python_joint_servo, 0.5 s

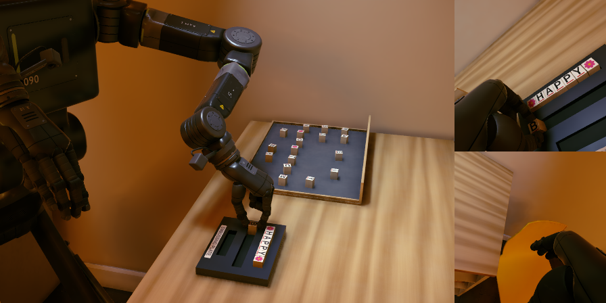R joints 81 68 -66 131 -116 86 -119, 413 -251 244, 0 0 -100, 100 0 0, 96, tips 15 -12 123, 21 106 124, 4 106 125, -13 107 122, -28 104 102. L joints 77 34 -101 103 34 -81 104, 503 145 33, 2 1 -100, -93 -38 -2, 5, tips 16 -32 124, 16 -60 125, 6 -45 63, -10 -43 55, -22 -42 51. Torso joints 308. Base. Camera 1027 -663 619, -54 74 -41, 81 59 0
right.servo_j([1.409, 1.181, -1.148, 2.291, -2.031, 1.494, -2.080])
right.gripper.move(0.096)
right.move_thumb(0.015, -0.012, 0.123)
right.move_index(0.021, 0.106, 0.124)
right.move_middle(0.004, 0.106, 0.125)
right.move_ring(-0.013, 0.107, 0.122)
right.move_little(-0.028, 0.104, 0.102)
left.servo_j([1.341, 0.590, -1.760, 1.800, 0.598, -1.417, 1.807])
left.gripper.move(0.005)
left.move_thumb(0.016, -0.032, 0.124)
left.move_index(0.016, -0.060, 0.125)
left.move_middle(0.006, -0.045, 0.063)
left.move_ring(-0.010, -0.043, 0.055)
left.move_little(-0.022, -0.042, 0.051)
torso.move(0.308)
base.move(0.000, 0.000, 0.000)

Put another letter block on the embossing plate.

left.servo_j([1.344, 0.592, -1.757, 1.813, 0.601, -1.429, 1.809])
left.gripper.move(0.011)
left.move_thumb(0.016, -0.029, 0.124)
left.move_index(0.015, -0.064, 0.125)
